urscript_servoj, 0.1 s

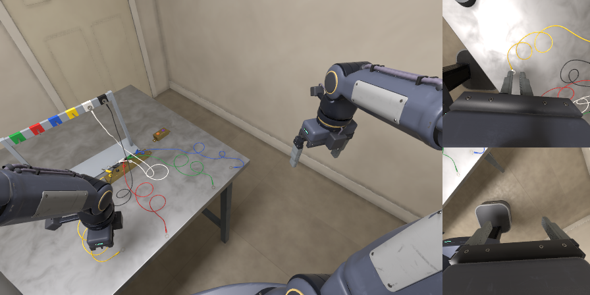R joints 9 2 -5 103 -20 71 -8, 366 -358 1069, 0 0 -100, 0 -100 0, 110. L joints -29 29 -25 124 -30 35 122, 367 206 900, 2 16 -99, 100 -1 2, 14. Torso joints 529. Camera 48 -21 1541, 65 -17 -74, -26 -97 0
servoj([0.1593, 0.0390, -0.0811, 1.8046, -0.3559, 1.2336, -0.1319]) # right
rq_move(0) # right
servoj([-0.5105, 0.5069, -0.4431, 2.1686, -0.5317, 0.6105, 2.1231]) # left
rq_move(222) # left
set_torso([0.529])

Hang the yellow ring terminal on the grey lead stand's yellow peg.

servoj([-0.3947, 0.5220, -0.4507, 2.2074, -0.3733, 0.4800, 2.2147]) # left
